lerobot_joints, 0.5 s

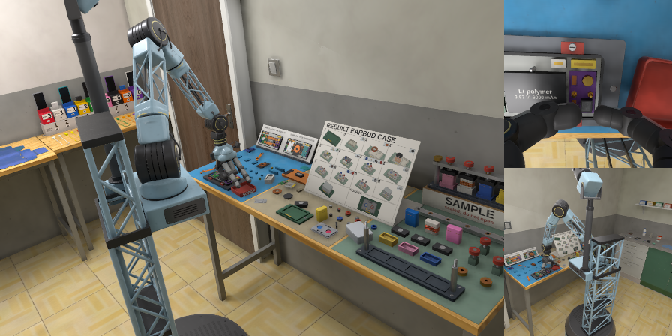R joints -74 38 -32 129 41 24 86, 411 342 36, 4 -5 -100, 23 -97 6, 11, tips 0 -19 158, 30 122 159, 0 16 161, -30 122 160. Torso joints 556. Camera -138 -1312 851, 34 85 -41, 90 -42 -12
{"j1.pos": -73.5, "j2.pos": 37.8, "j3.pos": -31.8, "j4.pos": 128.9, "j5.pos": 40.7, "j6.pos": 23.8, "j7.pos": 85.9, "grip.pos": 7, "thumb_x.pos": 0.0, "thumb_y.pos": -18.6, "thumb_z.pos": 158.2, "index_x.pos": 30.3, "index_y.pos": 122.1, "index_z.pos": 159.4, "middle_x.pos": 0.0, "middle_y.pos": 16.0, "middle_z.pos": 160.5, "ring_x.pos": -30.3, "ring_y.pos": 121.7, "ring_z.pos": 159.7, "t1.pos": 555.8}

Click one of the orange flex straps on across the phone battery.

{"j1.pos": -77.6, "j2.pos": 34.3, "j3.pos": -36.7, "j4.pos": 129.0, "j5.pos": 36.5, "j6.pos": 27.8, "j7.pos": 89.4, "grip.pos": 7, "thumb_x.pos": 0.0, "thumb_y.pos": -19.0, "thumb_z.pos": 158.3, "index_x.pos": 30.3, "index_y.pos": 125.5, "index_z.pos": 156.5, "middle_x.pos": 0.0, "middle_y.pos": 15.9, "middle_z.pos": 160.5, "ring_x.pos": -30.3, "ring_y.pos": 125.0, "ring_z.pos": 156.8, "t1.pos": 555.8}
